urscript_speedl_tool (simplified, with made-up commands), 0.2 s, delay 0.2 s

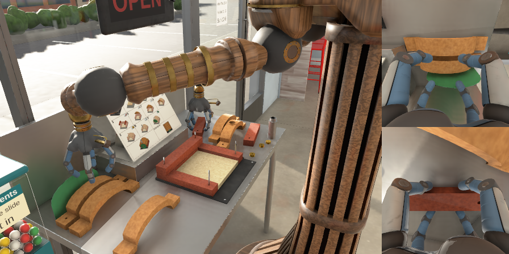R 24 759 1599, 0 100 0, -82 0 -57, 92, tips 0 -56 179, 56 0 178, 0 56 179, -55 0 179. L -398 629 955, 0 100 0, 25 0 -97, 92, tips 0 56 179, 56 0 179, 0 -56 179, -56 0 179. Base. Camera 787, -2 43 90, 100 4 0

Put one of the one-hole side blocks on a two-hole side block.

right: speedl(in_tool([0.000, -0.002, -0.001, 0.00, 0.00, 0.00]), a=5)
right: rq_move(153)
right: set_thumb([0.000, 0.016, 0.000])
right: set_index([-0.015, 0.000, 0.000])
right: set_middle([0.000, -0.015, 0.000])
right: set_ring([0.020, 0.000, 0.000])
left: speedl(in_tool([0.000, 0.000, 0.000, 0.00, 0.00, 0.00]), a=5)
left: rq_move(135)
left: set_thumb([0.000, 0.000, 0.000])
left: set_index([0.000, 0.000, 0.000])
left: set_middle([0.000, 0.000, 0.000])
left: set_ring([0.000, 0.000, 0.000])
set_base([0.000, 0.000, 0.00])
